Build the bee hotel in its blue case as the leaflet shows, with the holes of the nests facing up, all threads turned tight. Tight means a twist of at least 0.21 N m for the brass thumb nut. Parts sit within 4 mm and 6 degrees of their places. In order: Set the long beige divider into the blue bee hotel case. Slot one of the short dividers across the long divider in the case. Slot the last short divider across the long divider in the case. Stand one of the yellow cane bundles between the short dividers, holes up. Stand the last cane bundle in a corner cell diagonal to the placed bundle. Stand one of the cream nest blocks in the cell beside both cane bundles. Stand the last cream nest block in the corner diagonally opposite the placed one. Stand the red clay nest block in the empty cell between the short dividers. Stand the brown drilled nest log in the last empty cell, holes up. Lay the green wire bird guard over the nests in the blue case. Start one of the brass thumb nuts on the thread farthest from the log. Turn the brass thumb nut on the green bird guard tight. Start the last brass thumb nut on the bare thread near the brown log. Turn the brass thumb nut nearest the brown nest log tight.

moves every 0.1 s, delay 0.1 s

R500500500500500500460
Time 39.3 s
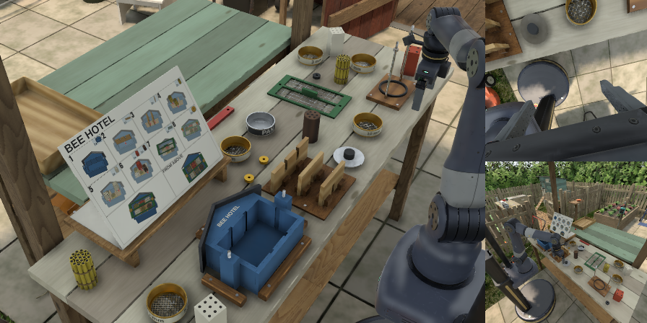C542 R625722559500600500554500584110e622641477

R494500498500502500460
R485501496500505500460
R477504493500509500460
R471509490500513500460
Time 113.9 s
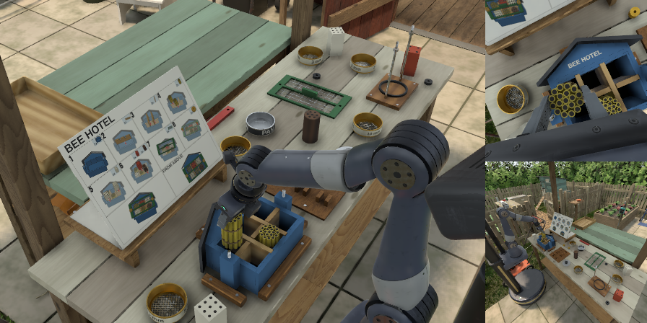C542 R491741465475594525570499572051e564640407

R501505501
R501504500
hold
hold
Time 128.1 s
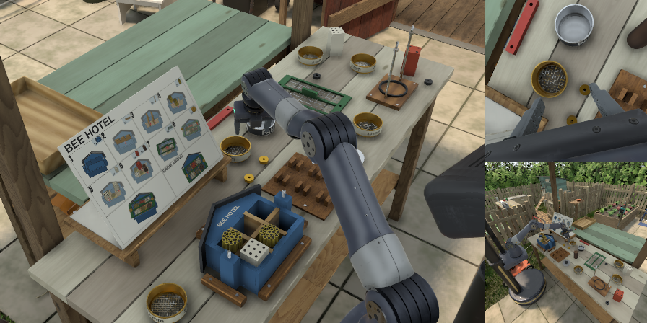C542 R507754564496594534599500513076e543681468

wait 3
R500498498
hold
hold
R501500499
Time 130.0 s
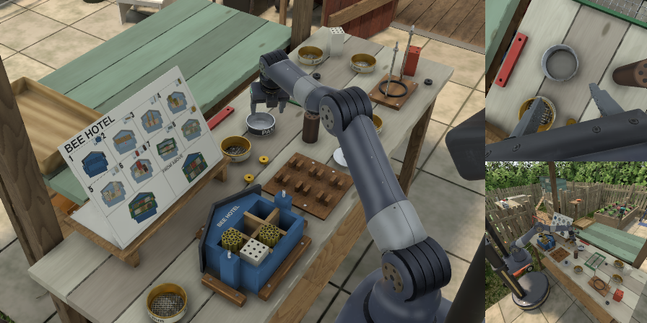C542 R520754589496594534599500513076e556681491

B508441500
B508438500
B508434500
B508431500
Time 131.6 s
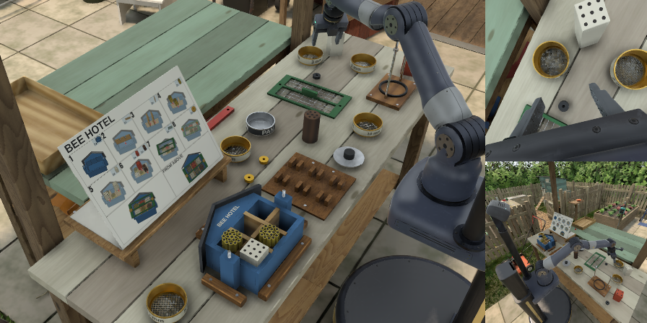C542 R577754693496594534599500513076e612681594

B506454500
B505458500
B504463500
B504469500
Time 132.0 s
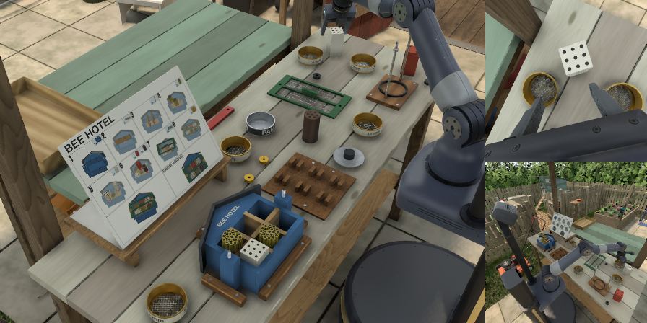C542 R587754710496594534599500513076e622681613

B503475500
B502482500
B502488500
B501493500
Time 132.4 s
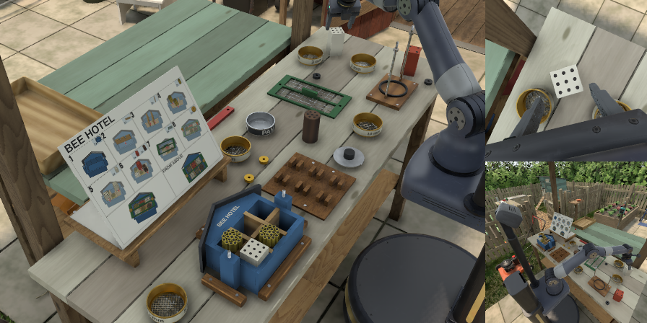C542 R592754719496594534599500513076e628681623

hold
hold
hold
hold
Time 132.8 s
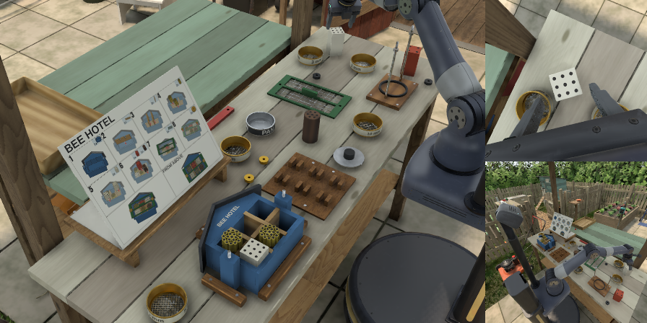C542 R592754720496594534599500513076e629681624

R501500500
R501504505500499500500
R500510509500498500500
R500516510
R500518508
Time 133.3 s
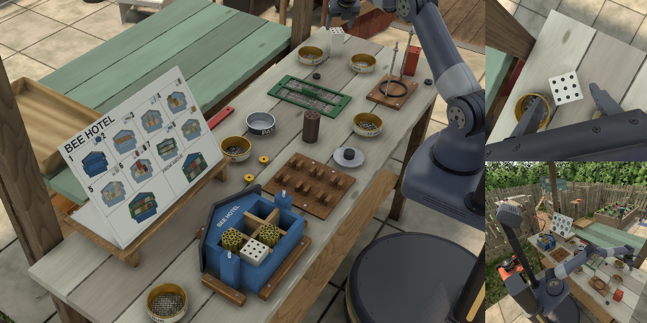C542 R592756722495594533599500514076e628684626

R500514505
R500509503
R500504501
hold
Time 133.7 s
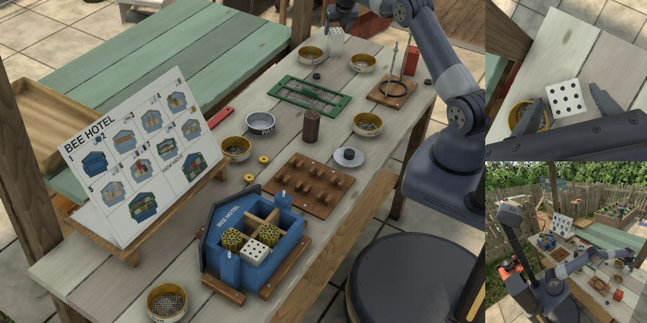C542 R592763725495594533599500514076e627690629

hold
R501499499501500500469
hold
R500499499500500500500
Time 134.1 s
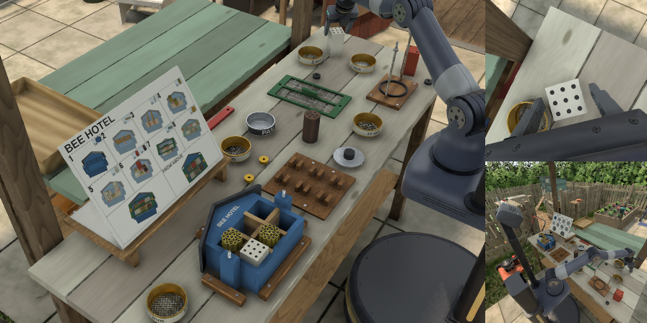C542 R592764725495594534599500514071e627690629

hold
hold
R501499499
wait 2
R500488497
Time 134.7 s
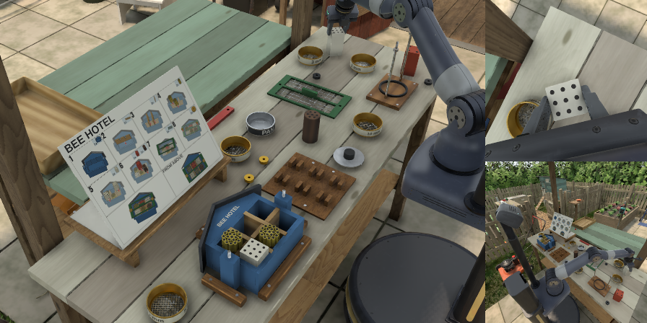C542 R592764725495594534599500514051e627690629

R498477493500499500500
R492469484500498500500
R487467473500497500500
R482470464500496500500
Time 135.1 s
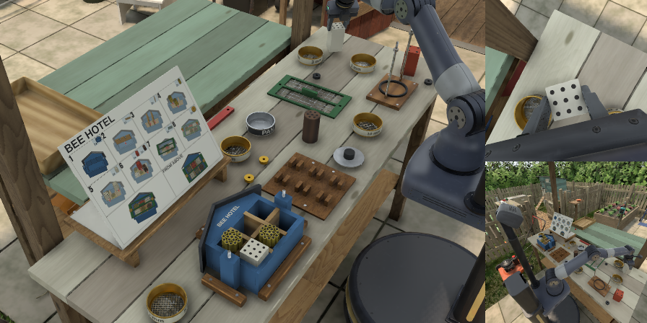C542 R590756722495594534599500516051e627684626

R479474458500496500500
R478479455500496500500
R478483454500496500500
R478486453500495500500
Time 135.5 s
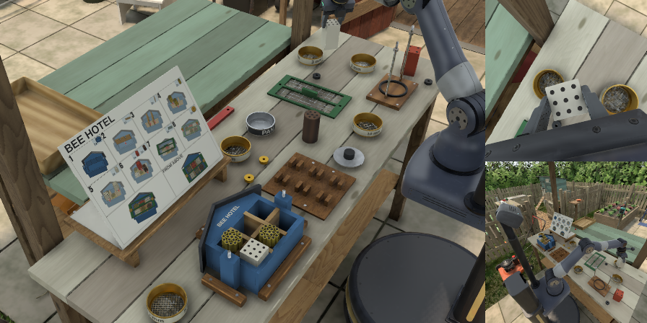C542 R581744705493594534598500522051e626669613

R478488452499495500500
R478489452499495500500
R478490453500495500500
R479491453500495500500
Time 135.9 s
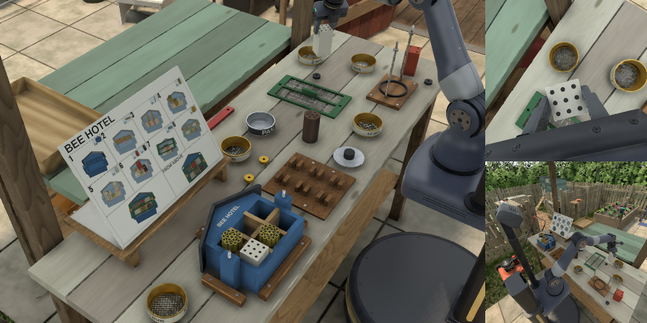C542 R570739684491594533596500529051e625660600

R479492452500495501500
R479493451500495501500
R479494451499495500500
R479495451499495500500
